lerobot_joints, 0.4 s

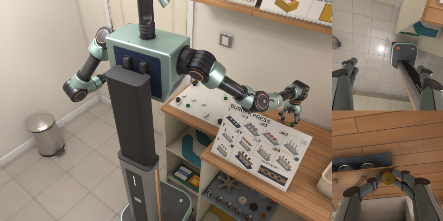R joints 26 42 50 37 -85 76, 478 -604 111, 0 0 -100, -20 -98 0, 21, tips 0 -20 145, 12 18 146, -12 19 147. L joints -39 26 138 20 -95 109, 215 281 127, 0 0 -100, 0 -100 0, 126, tips 0 75 145, 12 -74 147, -12 -74 147. Torso joints 931. Base. Camera -807 -619 1203, 63 40 -66, 51 -86 -3
{"right_j1.pos": 26.1, "right_j2.pos": 41.9, "right_j3.pos": 50.1, "right_j4.pos": 36.8, "right_j5.pos": -84.7, "right_j6.pos": 75.8, "right_grip.pos": 16, "right_thumb_x.pos": 0.0, "right_thumb_y.pos": -19.5, "right_thumb_z.pos": 145.2, "right_index_x.pos": 11.5, "right_index_y.pos": 18.1, "right_index_z.pos": 146.3, "right_middle_x.pos": -11.5, "right_middle_y.pos": 18.6, "right_middle_z.pos": 146.6, "left_j1.pos": -39.4, "left_j2.pos": 25.6, "left_j3.pos": 138.4, "left_j4.pos": 19.5, "left_j5.pos": -95.5, "left_j6.pos": 108.9, "left_grip.pos": 100, "left_thumb_x.pos": 0.0, "left_thumb_y.pos": 75.1, "left_thumb_z.pos": 145.4, "left_index_x.pos": 11.5, "left_index_y.pos": -74.1, "left_index_z.pos": 146.5, "left_middle_x.pos": -11.5, "left_middle_y.pos": -74.1, "left_middle_z.pos": 146.5, "t1.pos": 931.0, "forward.pos": 0.0, "left.pos": 0.0, "turn_left.pos": 0.0}

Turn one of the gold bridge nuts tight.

{"right_j1.pos": 26.1, "right_j2.pos": 42.0, "right_j3.pos": 50.2, "right_j4.pos": 36.8, "right_j5.pos": -84.7, "right_j6.pos": 128.6, "right_grip.pos": 5, "right_thumb_x.pos": 0.0, "right_thumb_y.pos": -8.0, "right_thumb_z.pos": 141.0, "right_index_x.pos": 11.5, "right_index_y.pos": 9.5, "right_index_z.pos": 143.6, "right_middle_x.pos": -11.5, "right_middle_y.pos": 8.2, "right_middle_z.pos": 142.5, "left_j1.pos": -39.6, "left_j2.pos": 25.8, "left_j3.pos": 138.5, "left_j4.pos": 19.7, "left_j5.pos": -95.3, "left_j6.pos": 109.0, "left_grip.pos": 100, "left_thumb_x.pos": 0.0, "left_thumb_y.pos": 75.2, "left_thumb_z.pos": 145.4, "left_index_x.pos": 11.5, "left_index_y.pos": -74.1, "left_index_z.pos": 146.5, "left_middle_x.pos": -11.5, "left_middle_y.pos": -74.1, "left_middle_z.pos": 146.5, "t1.pos": 931.0, "forward.pos": 0.0, "left.pos": 0.0, "turn_left.pos": 0.0}
